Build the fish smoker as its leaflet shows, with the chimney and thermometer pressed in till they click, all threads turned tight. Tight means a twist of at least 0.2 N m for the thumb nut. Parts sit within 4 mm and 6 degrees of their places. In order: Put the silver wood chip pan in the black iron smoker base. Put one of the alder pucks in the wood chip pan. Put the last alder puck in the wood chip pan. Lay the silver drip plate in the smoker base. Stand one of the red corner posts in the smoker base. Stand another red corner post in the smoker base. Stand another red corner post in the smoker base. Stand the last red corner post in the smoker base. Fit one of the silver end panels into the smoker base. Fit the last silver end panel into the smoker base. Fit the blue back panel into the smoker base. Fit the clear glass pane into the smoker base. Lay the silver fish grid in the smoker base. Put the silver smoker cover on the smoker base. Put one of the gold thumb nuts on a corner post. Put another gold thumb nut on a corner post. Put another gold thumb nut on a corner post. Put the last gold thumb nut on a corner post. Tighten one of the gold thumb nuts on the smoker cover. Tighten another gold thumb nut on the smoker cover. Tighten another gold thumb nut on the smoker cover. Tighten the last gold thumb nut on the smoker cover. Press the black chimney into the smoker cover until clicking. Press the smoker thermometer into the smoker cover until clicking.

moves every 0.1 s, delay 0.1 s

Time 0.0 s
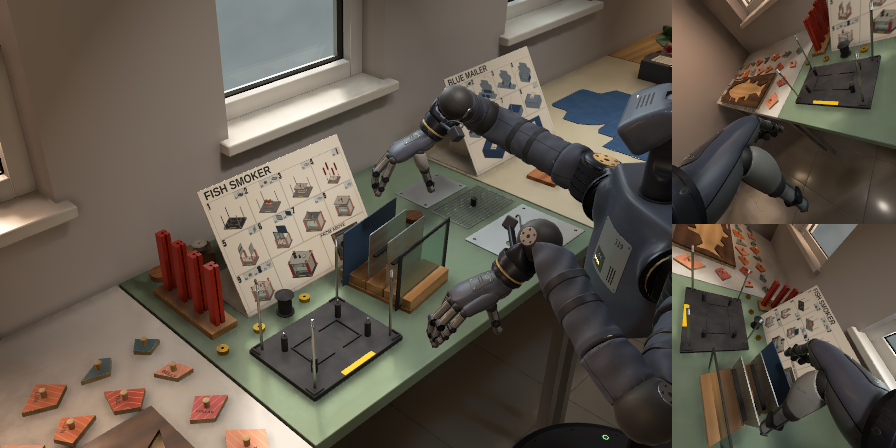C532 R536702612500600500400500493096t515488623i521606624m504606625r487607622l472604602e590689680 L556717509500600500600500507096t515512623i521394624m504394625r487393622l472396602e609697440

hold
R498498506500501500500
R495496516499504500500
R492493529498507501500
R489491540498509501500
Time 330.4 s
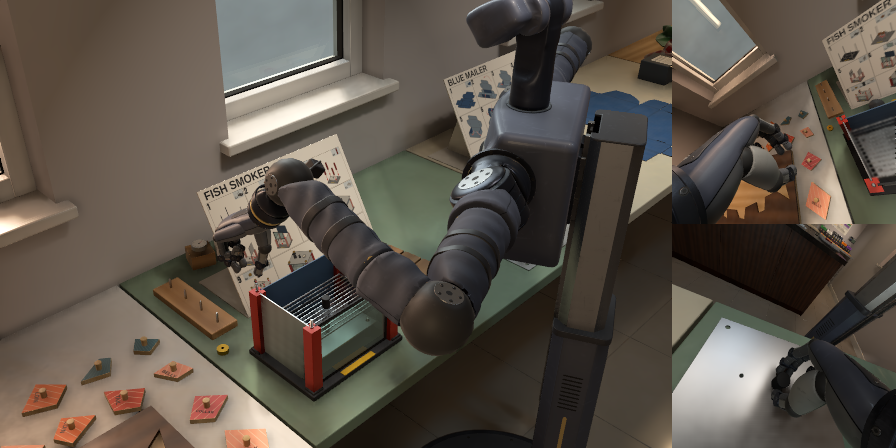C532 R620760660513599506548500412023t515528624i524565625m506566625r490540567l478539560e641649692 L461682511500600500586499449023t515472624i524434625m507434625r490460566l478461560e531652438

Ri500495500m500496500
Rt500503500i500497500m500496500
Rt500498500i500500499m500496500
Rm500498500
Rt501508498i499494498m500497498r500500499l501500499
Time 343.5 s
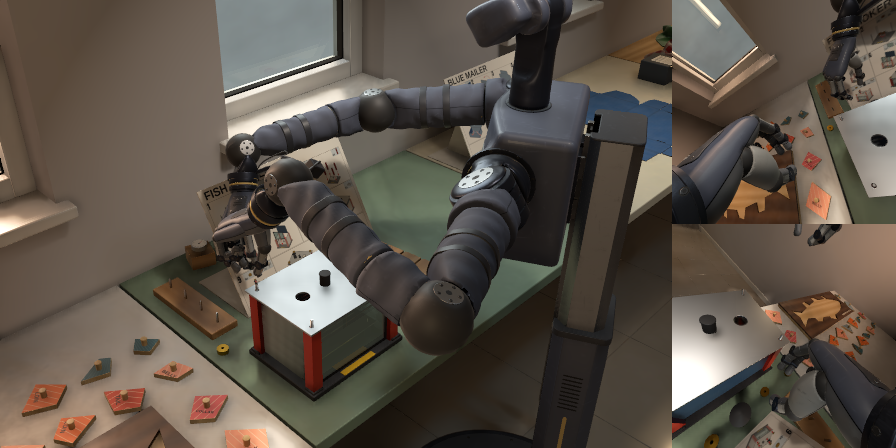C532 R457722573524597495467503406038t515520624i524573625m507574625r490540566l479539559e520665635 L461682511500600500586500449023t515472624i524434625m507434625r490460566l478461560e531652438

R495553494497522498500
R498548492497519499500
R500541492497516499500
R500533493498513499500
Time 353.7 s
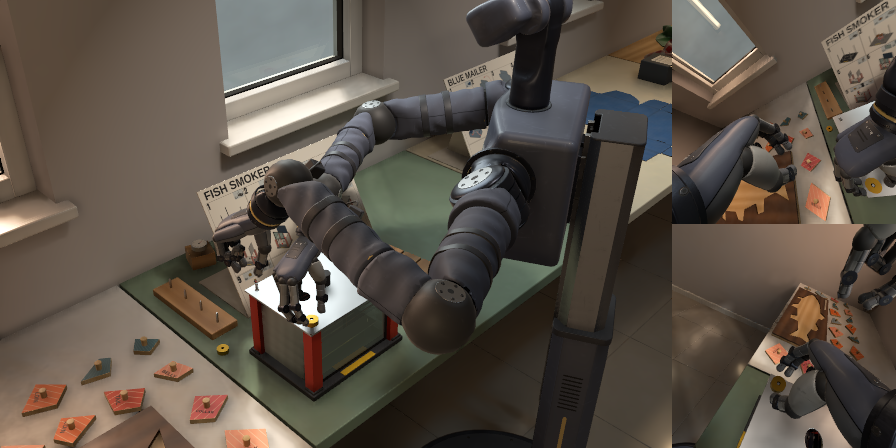C532 R486715521521595478428500431032t515523625i524570625m506570625r490540566l478539559e520668625 L461682511500600501586500449023t515472624i524434625m507434625r490460566l478461560e531651438

R500491500
hold
R500500500
hold
R500499501t500498500i500503500m500503500
R500493503501499501500
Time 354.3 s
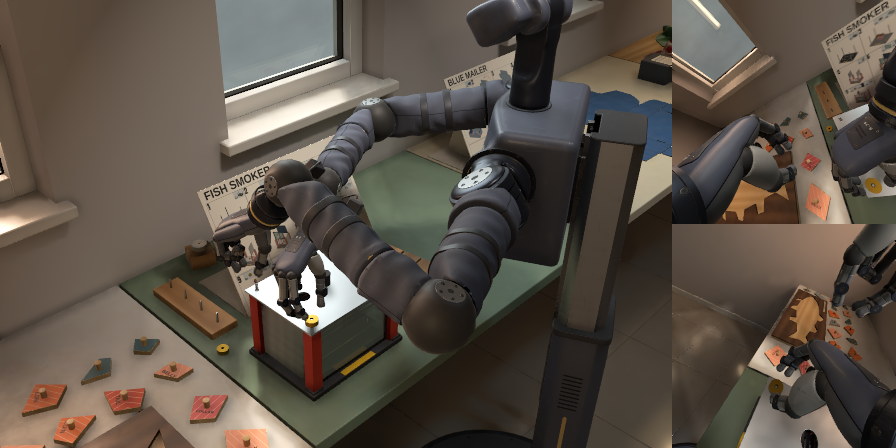C532 R486712521522595477428500431032t515523625i524570625m506570625r490540566l478539559e519666625 L461682511500600501586500449023t515472624i524434625m507434625r490460566l478461560e531651438

R499487507502497502500
R497485518504494505500
R496487529507491508500
R492491542508488510500
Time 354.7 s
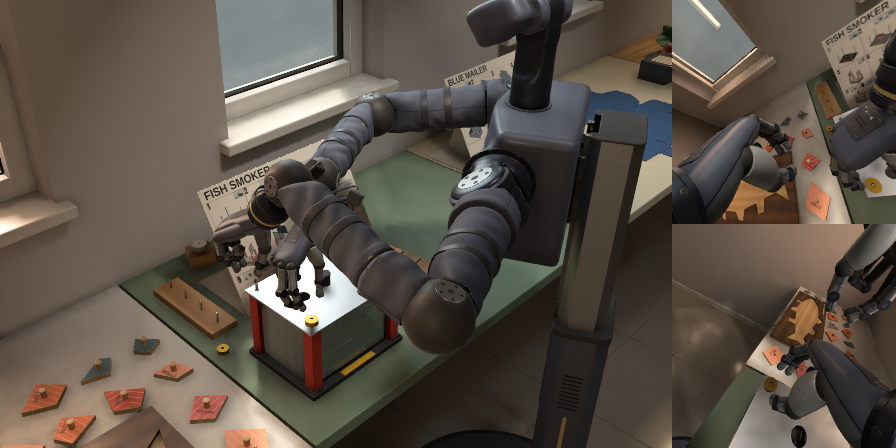C532 R485708525519596482431499427037t515521625i524573626m506573625r490540566l478539559e519663628 L461682511500600501586500449023t515472624i524434625m507434625r490460566l478461560e531651438

R490495552508485511500
R487500557506483510500e510498541
R486505557504483508500e512503539
R486509555503484507500
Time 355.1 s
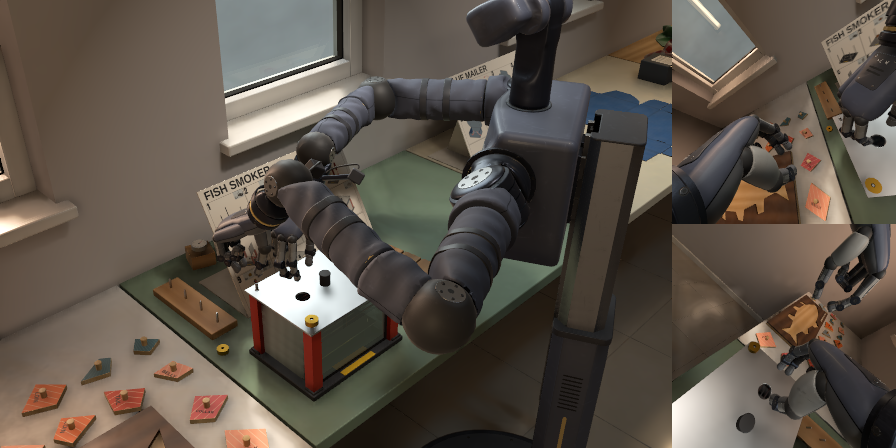C532 R480705546505600495448498414037t515521625i524573625m506573625r490540566l478539559e522660643 L461682511500600501586500449023t515472624i524434625m507434625r490460566l478461560e532651438

R486512552502485506500
R486514549502485505500
R487516548501485505500
R489520546501485505500
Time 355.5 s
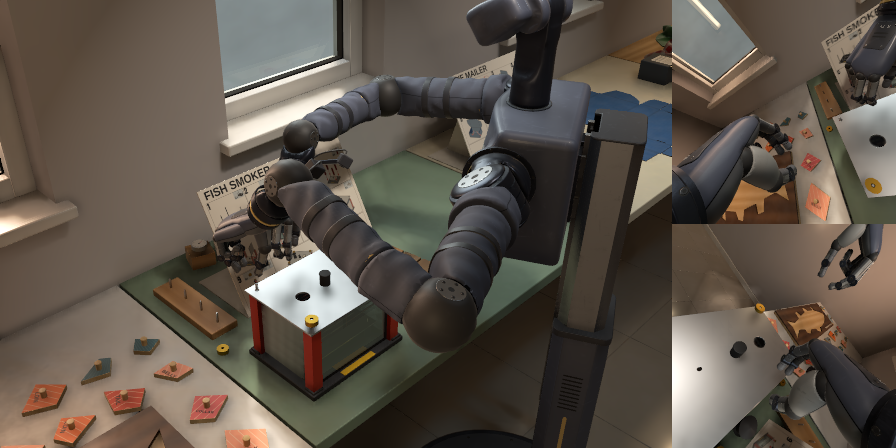C532 R474710569496600498470497405037t515521625i524573625m506573625r490540566l478539559e528666657 L461682511500600501586500449023t515472624i524434625m507434625r490460566l478461560e532651438

R491524544501485505500
R494528540501485505500
R498532534501485506500e511518510
R504537525501485507500e512519509
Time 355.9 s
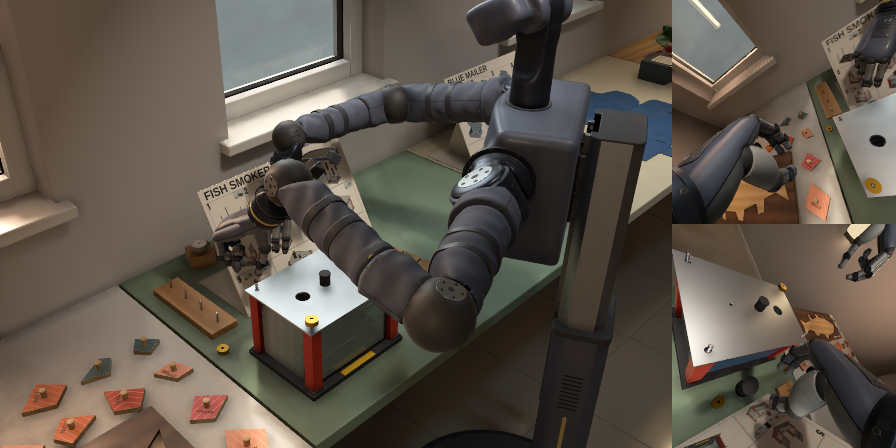C532 R470720588489599497492496400037t515521625i524573625m506573625r490540566l478539559e534674664 L461682511500600501586500449023t515472624i524434625m507434625r490460566l478461560e532651438

R510541516501485508500e512521507
R515544507501487508500e513523505
R518544501501488508500e514523504
R516538497500490507500e512520502
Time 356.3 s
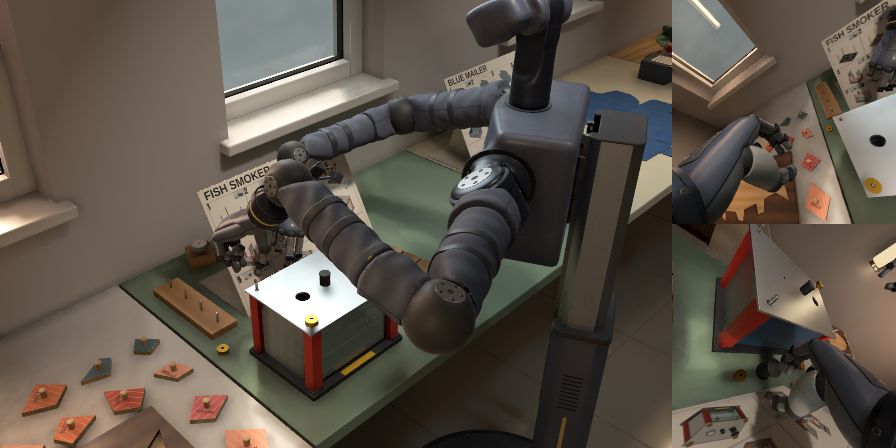C532 R473738596479598495514498401037t515521625i524573625m506573625r490540566l478539559e540683668 L461682511500600501586500449023t515472624i524434625m507434625r490460566l478461560e531652438

R514530495500493506500
R511521496500495504500
R507514498500497503500
R504507499
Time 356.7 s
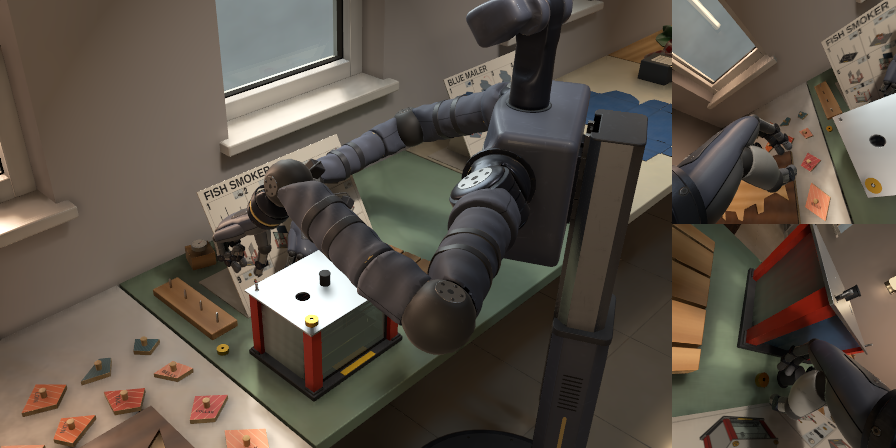C532 R479752594471595492526500403037t515521625i524573625m506573625r490540566l478539559e544691668 L461682511500600501586500449023t515472624i524434625m507434625r490460566l478461560e531652438

hold
hold
hold
hold
R500508499t500504500i499498500m500499500
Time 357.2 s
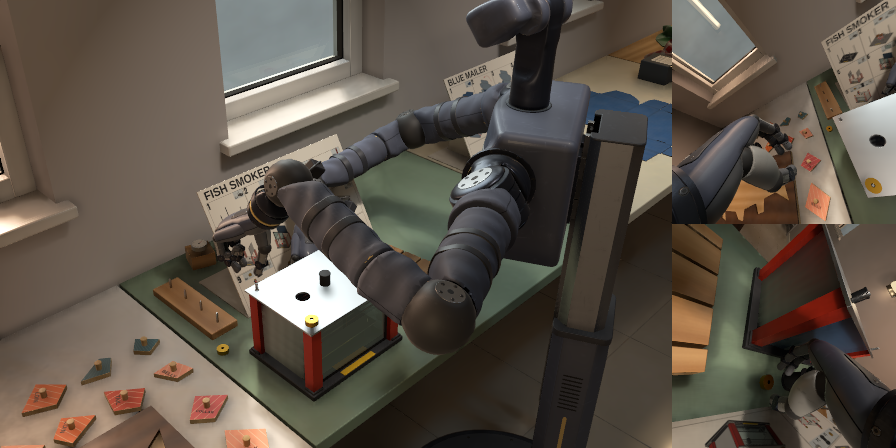C532 R480753594470595492527500404037t515521625i524573625m506573625r490540566l478539559e545692668 L461682511500600501586500449023t515472624i524434625m507434625r490460566l478461560e531652438

R500516499t501509498i499496499m500496499r500500498l501500499
R500518499t500504500i500498500m500499500r500500499l501500500
R500515500t500499500m500499500r500500501
R501509500r500500501l500500501
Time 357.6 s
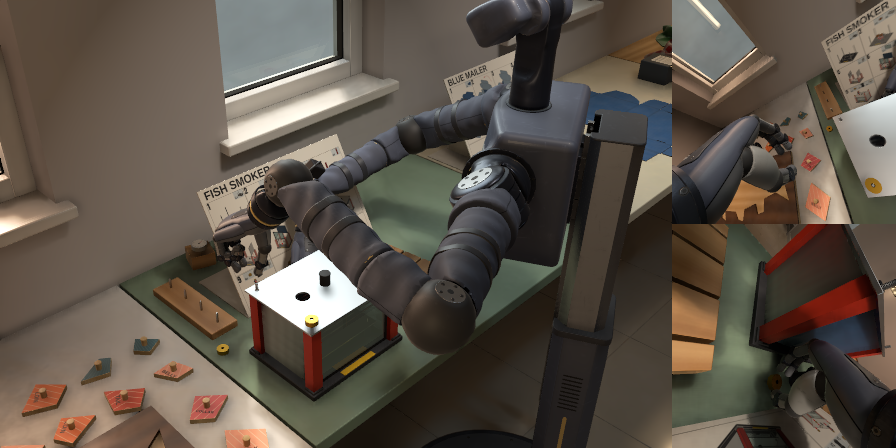C532 R479759594470595492527500404029t515527624i524570625m506571625r490540565l479539559e545695666 L461682511500600501586500449023t515472624i524434625m507434625r490460566l478461560e531652438

Rm500499500
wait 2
Rt500505500i500495500m500495500
hold
Rt500505500m500495500
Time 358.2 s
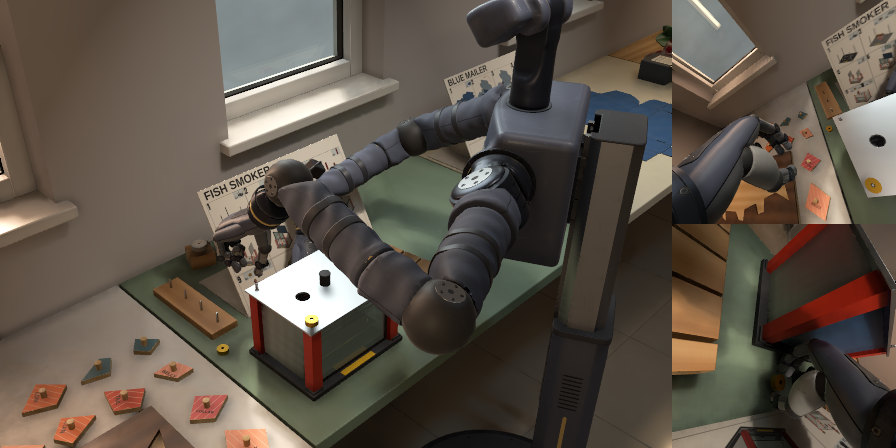C532 R480761594470595492526500404030t515524624i524570625m506569625r490540566l479539560e546696666 L461682511500600501586500449023t515472624i524434625m507434625r490460566l478461560e531652438

Rt500504500i500495500m500495500
Rt500504500i500495500m500495500
Rt500499500i500495500m500495500
Rt500504499i500498499m500499499
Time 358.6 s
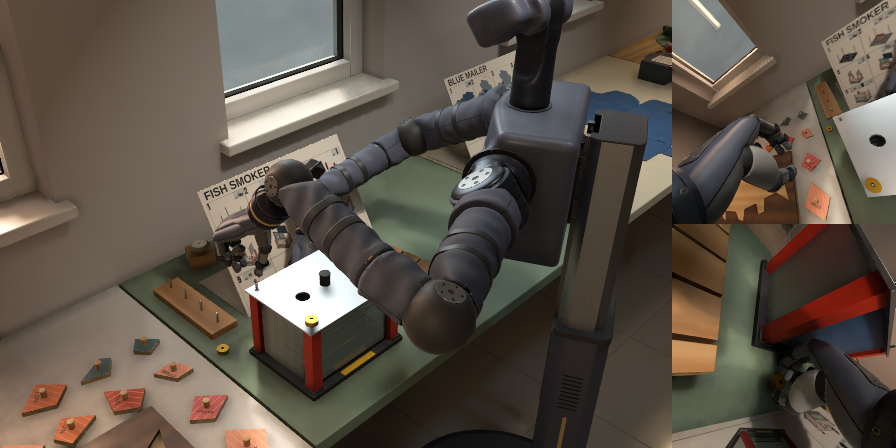C532 R480760593470595491526500404021t515528625i524565626m506563626r490540566l479539560e546696666 L461682511500600501586500449023t515472624i524434625m507434625r490460566l478461560e531652438

Rt501510497i500497498m500498498r500500498l500500498
Rt501516495i499496498m500496497r500500497
Rt501514496i499495499r500500497l501500497
Rt501512497i499494499m500494498r500500497
